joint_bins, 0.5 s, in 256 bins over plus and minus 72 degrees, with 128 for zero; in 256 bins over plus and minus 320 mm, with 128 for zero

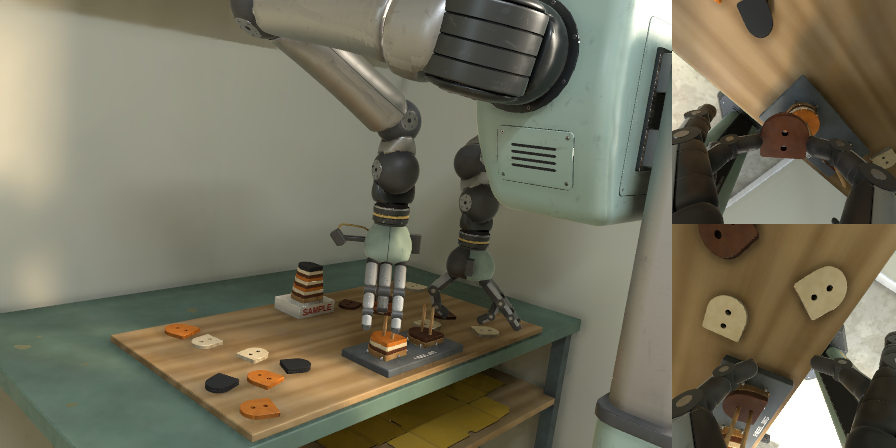R joints 91 46 -128 130 -59 -22 -44, 334 -223 56, 0 0 -100, -86 -51 0, 54, tips 0 -37 133, 23 102 130, 0 35 135, -23 102 130. L joints 102 8 -121 124 -58 -6 -28, 339 28 118, -1 -1 -100, 66 -75 0, 43, tips 0 31 130, 23 -79 144, 0 -29 131, -23 -79 144. Torso joints 808. Base. Camera -311 822 444, 69 -70 -18, -70 -71 10

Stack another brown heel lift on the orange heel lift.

119 156 131 123 131 126 53 109 128 128 128 128 128 128 128 128 128 128 128 128 130 118 126 120 134 134 69 56 128 128 128 128 128 128 128 128 128 128 128 128 127 128 128 128
